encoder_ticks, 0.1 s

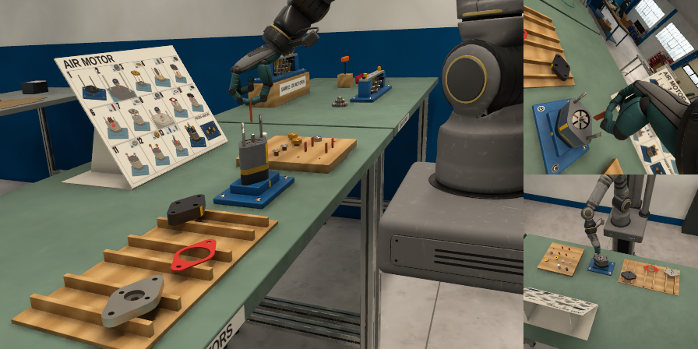R joints 34 3 13 119 51 42 -87, 463 -41 159, 7 4 -100, 85 53 8, 0, tips 15 32 90, 16 44 92, 6 37 53. Torso joints 562. Base. Camera 50 783 306, 41 -86 -29, -91 -42 -5
2429,2084,2197,3406,2627,2521,1059,0,15,32,90,16,44,92,6,37,53,562,0,0,2048

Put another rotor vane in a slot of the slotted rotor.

2428,2103,2200,3419,2652,2499,1022,0,15,36,88,16,40,90,6,37,53,562,0,0,2048
